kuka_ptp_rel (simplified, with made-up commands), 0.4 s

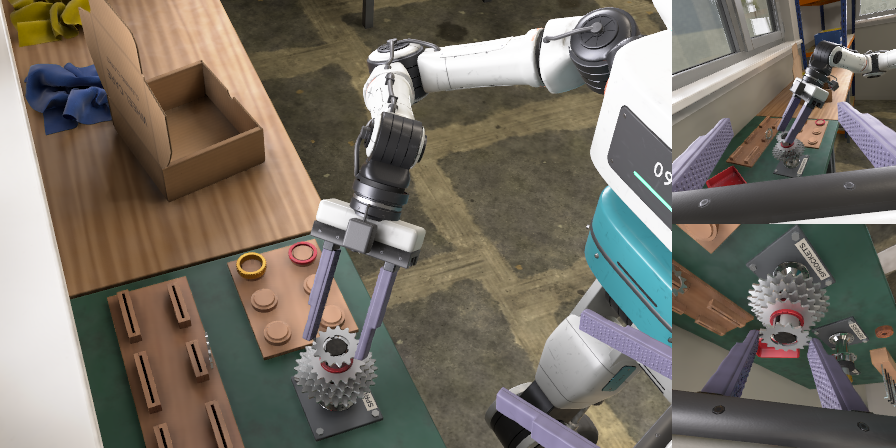R joints 57 45 -51 120 60 -76 23, 516 -100 133, 50 41 -76, -64 77 0, 60. L joints 16 50 13 130 -66 64 -29, 398 145 329, 35 -93 -14, -94 -35 -4, 128. Torso joints 310. Camera 819 542 1099, -29 -62 -73, -91 42 0

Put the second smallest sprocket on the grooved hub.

R: PTP_REL {A1 -2.47, A2 0.30, A3 -1.03, A4 -0.22, A5 -2.27, A6 2.38, A7 -0.38}
R: GRIP(71.9)
